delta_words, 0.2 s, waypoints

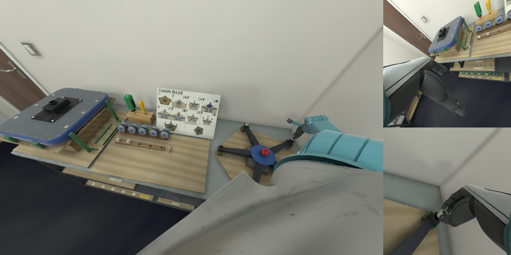R 622 604 472, 0 100 0, 78 0 63, 13, tips 14 33 124, 22 61 126, 5 60 125. L -538 371 -36, 0 100 0, 56 0 -83, 96, tips 15 12 123, 21 -106 124, 4 -106 125. Base. Head -34 48. Camera 720, 0 74 67, 100 0 0

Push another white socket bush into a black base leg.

R left 1 down 4 near 1 tipaway 0 close 12t501516495i498489496m500494498 E500500
